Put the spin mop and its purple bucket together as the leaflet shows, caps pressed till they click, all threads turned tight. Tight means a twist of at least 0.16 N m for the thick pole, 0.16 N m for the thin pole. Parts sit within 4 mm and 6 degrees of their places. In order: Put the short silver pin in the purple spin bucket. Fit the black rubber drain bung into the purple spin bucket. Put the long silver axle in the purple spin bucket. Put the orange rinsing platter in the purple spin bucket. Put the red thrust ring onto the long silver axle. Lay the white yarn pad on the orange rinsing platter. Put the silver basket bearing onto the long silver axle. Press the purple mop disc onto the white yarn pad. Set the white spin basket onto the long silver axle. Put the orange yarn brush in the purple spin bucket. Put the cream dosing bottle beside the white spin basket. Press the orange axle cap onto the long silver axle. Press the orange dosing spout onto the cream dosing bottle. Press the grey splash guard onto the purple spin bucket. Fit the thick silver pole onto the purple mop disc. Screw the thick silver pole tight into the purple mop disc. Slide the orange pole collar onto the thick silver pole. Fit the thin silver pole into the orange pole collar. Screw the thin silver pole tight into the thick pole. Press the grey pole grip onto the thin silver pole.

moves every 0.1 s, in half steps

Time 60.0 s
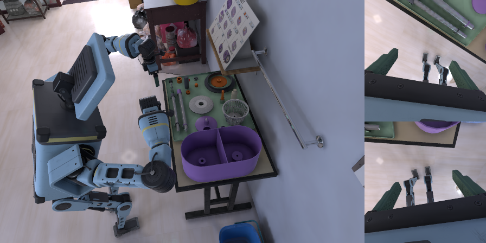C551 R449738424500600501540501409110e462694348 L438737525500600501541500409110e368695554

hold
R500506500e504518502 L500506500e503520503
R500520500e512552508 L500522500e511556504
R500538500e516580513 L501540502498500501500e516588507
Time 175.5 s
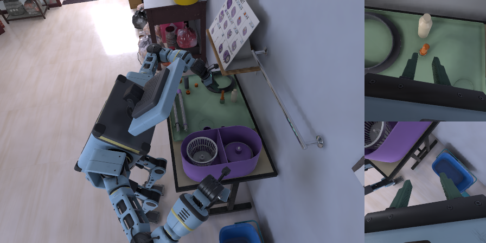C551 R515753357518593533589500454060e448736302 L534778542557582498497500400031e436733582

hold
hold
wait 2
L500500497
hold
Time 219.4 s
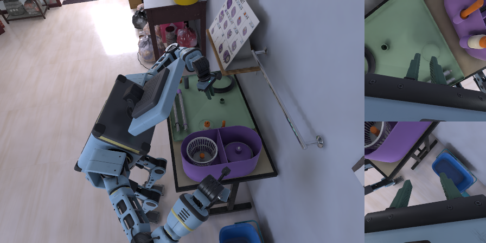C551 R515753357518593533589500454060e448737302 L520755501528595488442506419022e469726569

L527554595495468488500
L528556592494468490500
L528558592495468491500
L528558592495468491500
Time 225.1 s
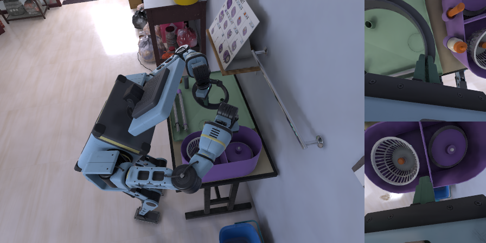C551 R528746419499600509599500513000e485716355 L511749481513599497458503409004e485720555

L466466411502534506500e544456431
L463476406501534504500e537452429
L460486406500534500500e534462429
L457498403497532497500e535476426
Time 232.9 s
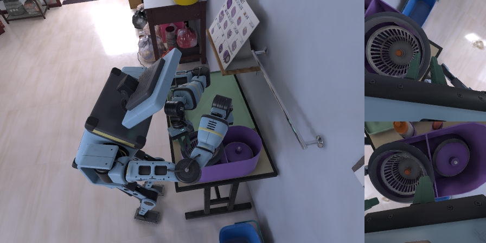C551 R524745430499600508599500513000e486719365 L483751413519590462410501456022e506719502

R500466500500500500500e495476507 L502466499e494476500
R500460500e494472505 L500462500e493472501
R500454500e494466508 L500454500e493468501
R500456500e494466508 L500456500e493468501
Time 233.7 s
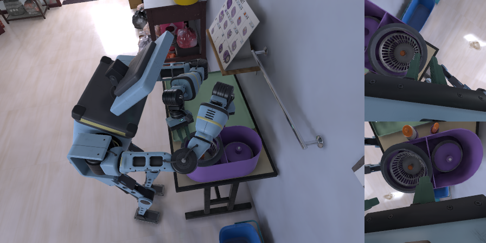C551 R524728430499600508599500513000e484705368 L483734413519590462410501456022e503706502

R501470502e488472510 L500470500e487476503
R501478502e486476509 L500478500e485482507
R500494500501500502500e491496508 L500492500500500503500e490500503
R500504500e497510505 L500502500e496512501
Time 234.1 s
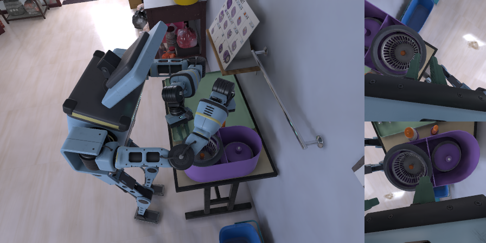C551 R524725430498600509599501513000e481701371 L483730413518591462410499457022e500703503

Le500510497
hold
hold
hold
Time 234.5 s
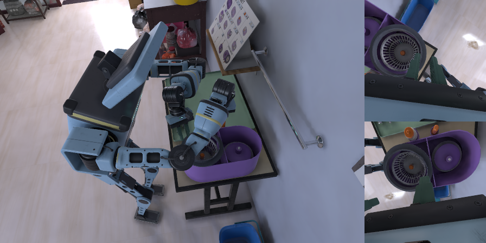C551 R524725430498600509599500513000e481702371 L483730413518591462410500457022e500704503

R519522489503500497500e497498481 L499518530511502501500
R538548476506502495540e497496463 L498540562524506503517
R548564467508502494540e497498456 L497556581531508505500
R553572463508500494540e494514465 L495564588534508506500
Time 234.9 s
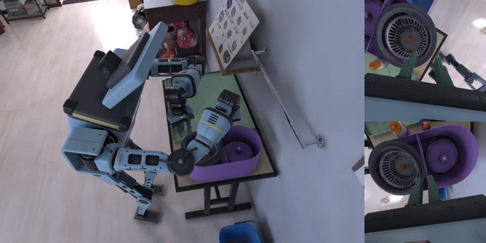C551 R532736425502599512599496512019e481702365 L483740427514596477408504461039e499706509

R554574462505500493540e495528478 L494564592535508507500
R552578462502500493534e495534488 L495566593535508507500
R550580460498498494500e496532498 L496568592535508507500e491504542
R550576463496498495500e496530511 L497564589535508507500e492488541
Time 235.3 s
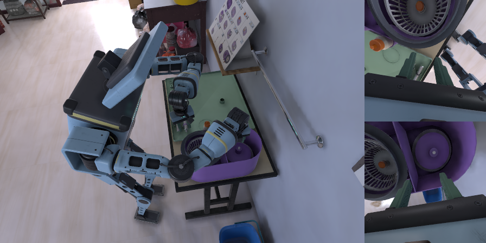C551 R543753416506599513599492513060e480708362 L482754447508600502406509468039e497708518

R539570472496498495500e497530515 L497564589535508510500e491500536
R527558480496498495500 L497564589535510510500e491498533
R515532487 L495564590533508509500e492492528
R505510496 L495564590533508509500e491504526
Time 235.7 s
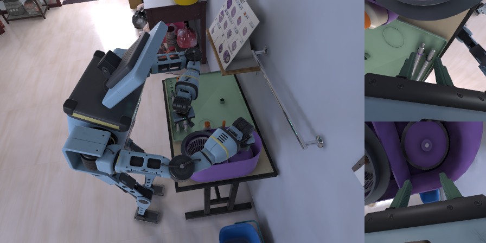C551 R548763412508599511599491514060e479713365 L481769467502596527403509476039e495707526

L492562590533508511500e492504522
L492560590533506511500e494498515
L492560590532506510500e493508516
L491558591532506510500e490522516
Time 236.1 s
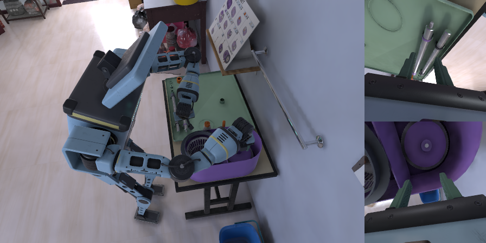C551 R548763412508599511598490514060e479713365 L479782487496587550402505483039e494709530

R500500500 L491558591533506511500
L491556589530506511500
L492550575526504509500
L494540555522502508500
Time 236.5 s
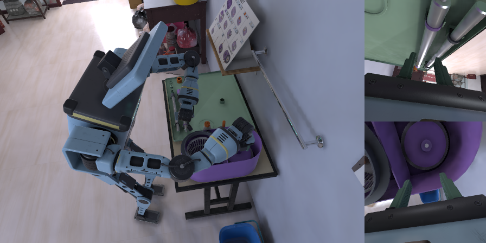C551 R548763412508599511598490514060e479713365 L478794504491573567401501487039e491715534

L497524531514502504500
L501508510
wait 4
L499500498
hold
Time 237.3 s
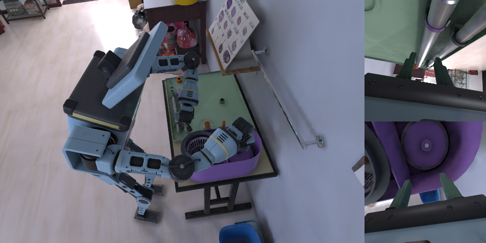C551 R548763412508599511598490514060e479713365 L477796507491571570401500487039e491717533

L499500498
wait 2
L501528502
L503556503
L503554503
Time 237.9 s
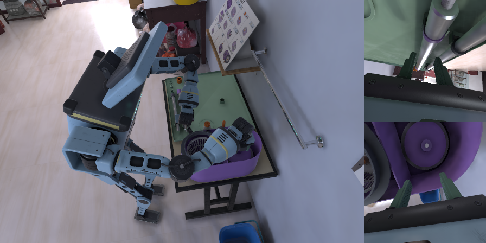C551 R548763412508599511598490514060e479713365 L477802507491571570401500487039e490721532

L501536502e501514489
L500518500
hold
hold
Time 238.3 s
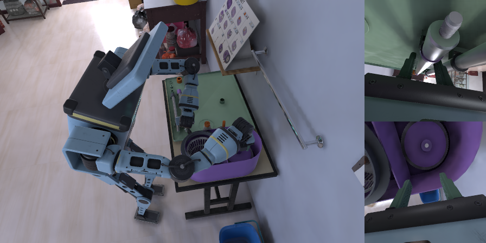C551 R548763412508599511598490514060e479713365 L478807507491571570401500488039e490723530

L500500500498500501461
hold
hold
hold
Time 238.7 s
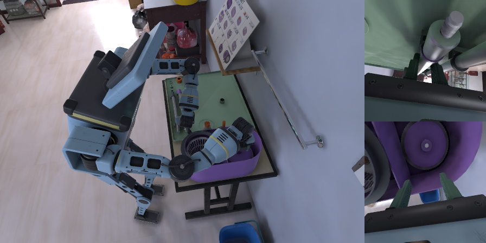C551 R548763412508599511598490514060e479713365 L478807507491571570401500488024e490723530

hold
hold
L503464500
L504428499499500498500
L510406494494496492500
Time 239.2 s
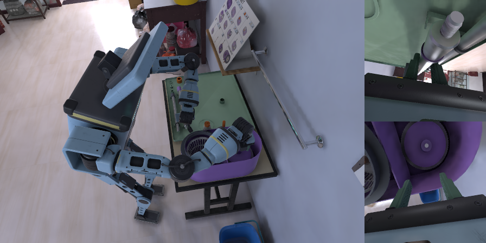C551 R548763412508599511598490514060e479713365 L478797507492572569401501487024e490718533

L516400491488490489500
L527396485484488487500e491428542
L534400482481488484500e493416532
L539404478480486483500e492410522
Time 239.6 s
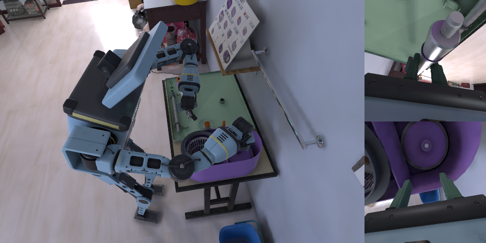C551 R548763413508599511598490514060e479713365 L484775503495582557403510478024e489703542

R500502500498500501500 L542404472480486483500
L547406469480486483500
L548410467482486481500
L552412462480484480500
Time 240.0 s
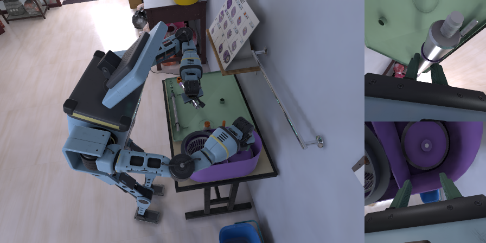C551 R548763413507599510599491514060e479713366 L494754496502590543408518465024e486689547

L552412456480484480500e495456497
L551414452480484480500e498456491
L550416447480484480500e501456483
L549416446478484480500e501460483
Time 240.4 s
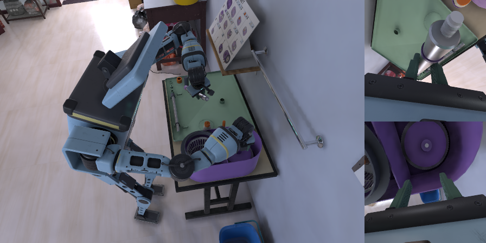C551 R548763413508599510599491514060e479713366 L505735485511595529417525450024e485680545

L546414446479482478500e501464483
L543412445479482478500e502462477
L543410445479482478500e502462475
L543412445478480480500e502464472
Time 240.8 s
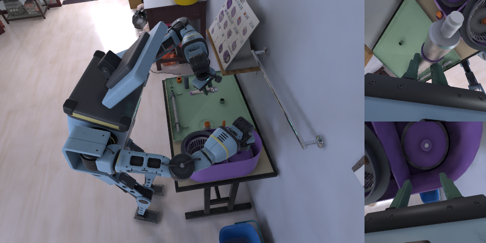C551 R548763413508599510599491514060e479713366 L515716473523596516430528435024e485671540

L547416444476480478500e503464466
L552422441478480477500
L554430436478480477500
L560440431476480478500
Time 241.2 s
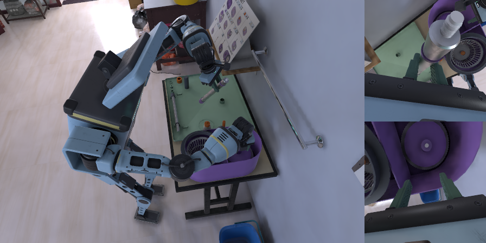C551 R548763413508599510599491515060e479713366 L526700460538593504445525420024e486665532

L564454427478480480500
L567468425478480480500
L567482425476480478500
L569500426476478478500
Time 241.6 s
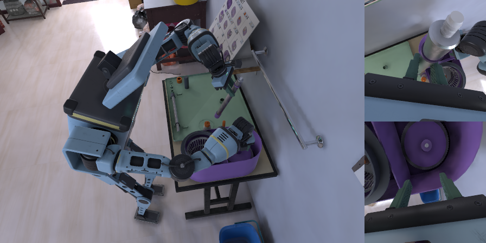C551 R548763412508599510599491514060e480713366 L541693444552585495462517409024e490663520

L565520432478478480500
L555546441478478480500
L542564454478480480500
L528572471479482481500
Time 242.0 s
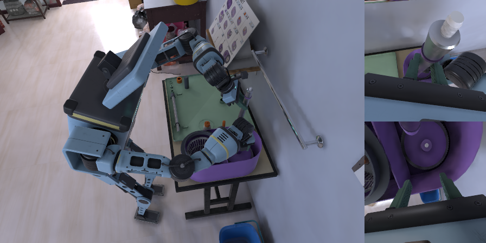C551 R548763412508599510599491514060e479713366 L552703432565575490479505402024e495670511

L515568487481484484500
L505544496488490492500
L500516500
hold
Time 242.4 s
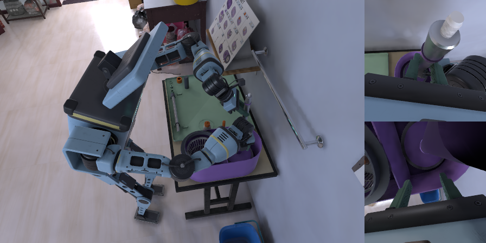C551 R548763413508599510599491515060e480713366 L554711431570571489485499401024e497676511

R499500498
hold
hold
hold
L498500501
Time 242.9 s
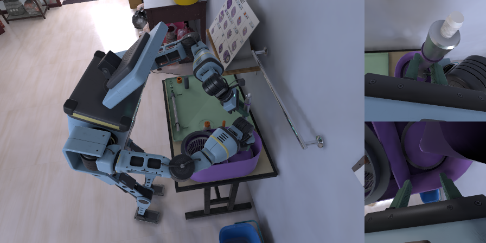C551 R548763412508599510599491514060e479713365 L554711431570571489485499401024e497676511

L500502503
hold
L500500500
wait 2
R501520502 L503510500e498496501
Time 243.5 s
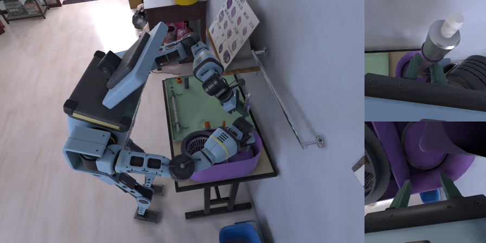C551 R548763412508599510599491514060e479713365 L554711431570571489485499401024e497676512

R501540502 L508522501
R500550503 L508524501
R501548502 L504522502
R501546502 L500514500
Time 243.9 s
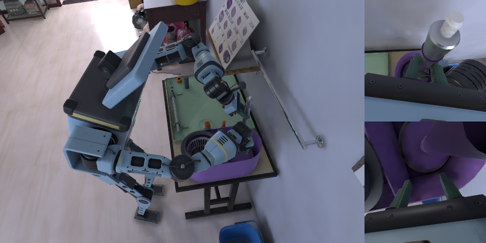C551 R549772413507599510599491515060e479717367 L555716431570571489485499401024e497677512

R500544503 L500512500
R498526501
R500508500 L500504500
hold
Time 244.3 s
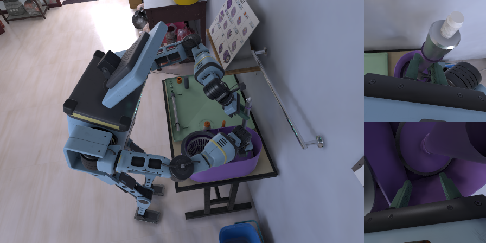C551 R549778413508599510599491515060e478720369 L555717431570570489485500401024e497678512

hold
R501530502502500499460 L502506496500540500500
R503558503502502499460 L500506494500578500500e489522577
R502560506500502500460 L500506500498580501500e485516575
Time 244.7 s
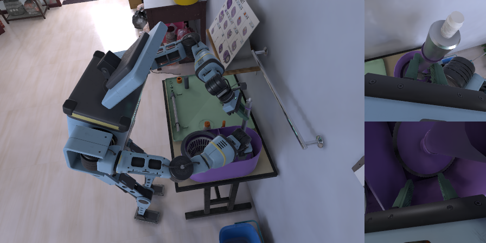C551 R549785413508599511599491514045e477723370 L555717430564571470458500409024e496680520

R504542507500500500460 L499504498498570501500
R501534502500500500470 L496504495500564500500
R502524499 L496504495500562500500
R501516502 L497504497500562500500
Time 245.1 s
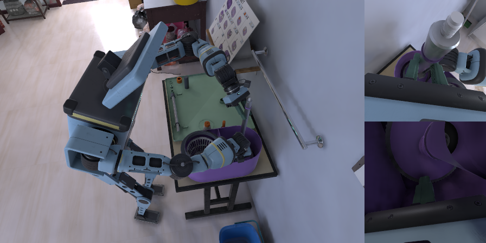C551 R549793414508599511599491514000e477726374 L554717429542571443420500440024e494685528

R501512502 L497504500500560500500e508548494
R500508500 L497504500500564500500e514568473
L497504500500570500500e517578449
L496504498497570500500e519564429
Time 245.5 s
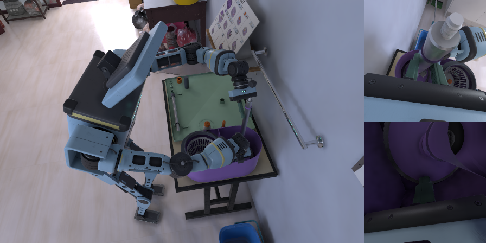C551 R549794414508599511599491514000e476726375 L553717429511571431401500484024e497698522

L494504500497564500500
L494506500497556500500
L497506500500554500500
L497506500500538500500
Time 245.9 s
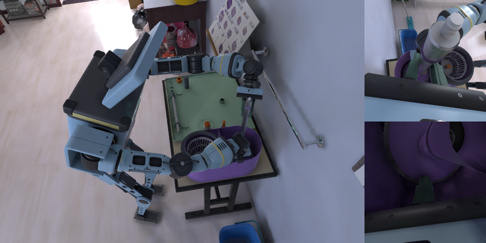C551 R549794414508599510599491514000e476726375 L552717430480571432404500528024e500699506

L499506498500516500523
L500506500
hold
hold
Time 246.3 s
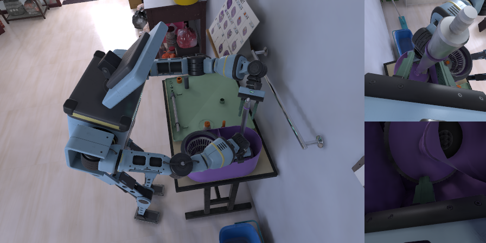C551 R549794414508599510599491514000e476726375 L552718429475571434406500535047e500698502

hold
L503492500500484500500
L504480502500460500500
L504472505500448500500
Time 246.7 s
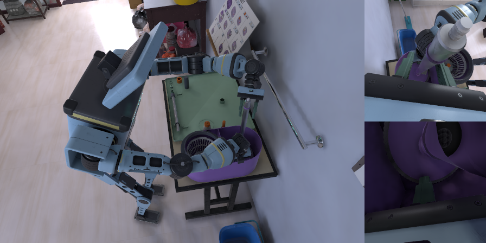C551 R549794414508599511599491514000e476726375 L553716429485571431402500522047e500700509

L503470503500444500500e488496576
L503470500500438500500e486480570
L503468500500432500500
L504466502500428500500
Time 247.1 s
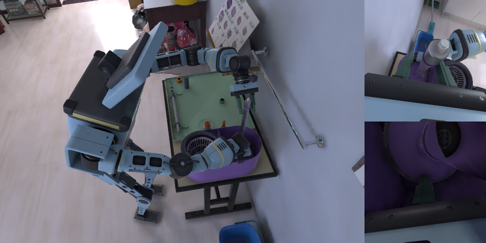C551 R549794414508599510599490514000e476726375 L553709430518571432403501475047e497696523

L504470502498428501500
L504468502498430501500
L504468502501426502500e507482474
L504464502501416502500e517498439
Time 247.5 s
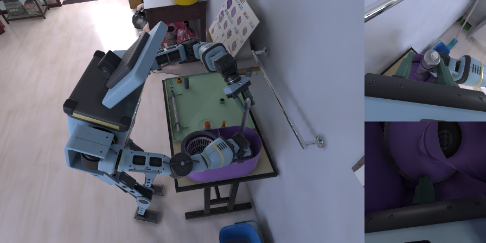C551 R549794414508599510599491514000e476726375 L554702430551571451430501429047e496690524

L505466503500408503490e517482421
L504478505501402502500e511460410
L501494507501398502500
L500502506501396502500
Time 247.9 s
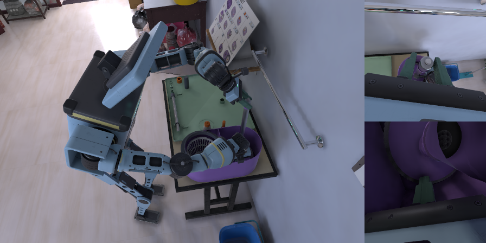C551 R549794414508599510599491514000e476726375 L555697431571571496494499400037e499684505

L497504505501400502500e490464373
L495504504503410500500e476448384
L495502504503424500500e468448396
L495498504501436502500e464462405
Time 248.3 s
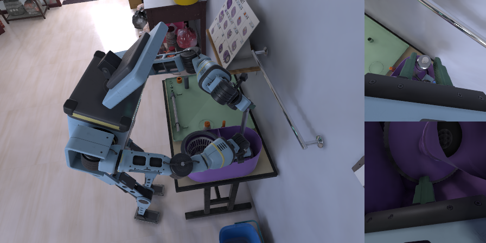C551 R549794414508599510599491514000e476726375 L555698432558570541558500418037e495675480

L497500503500462500500
L498500501500488500500
hold
hold
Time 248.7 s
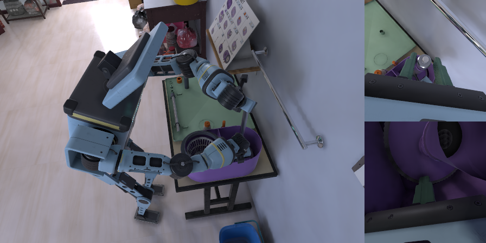C551 R549794414508599510599491514000e476726375 L554697433550571550571500429037e492673473

L500500500500502500463
hold
hold
hold
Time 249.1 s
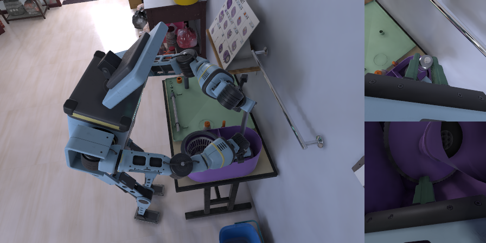C551 R549794414508599511599491514000e476726375 L554697433551571550570500429024e492673473

L502500499500506500500
L500500497500528500500e509480548
L497502500498552501500e514472582
L496502501498564501500
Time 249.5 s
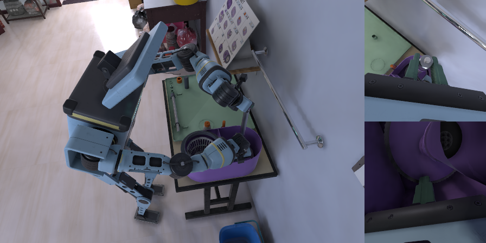C551 R549794414508599511599490514000e476726375 L554698432560570538554500416024e493669483

R500504503 L497502500498578501500
R501506502 L500502494498590501500
L502502496500596503500
L500500494500596503500
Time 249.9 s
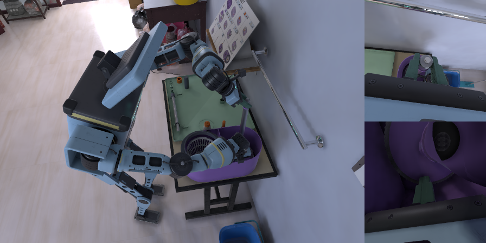C551 R549794414508599511599490514000e476726376 L554698431571570495492500400024e496672508

L499500496498592501500
L499500496498588501500e492536575
L499500496498582501500
L500500497498576501500
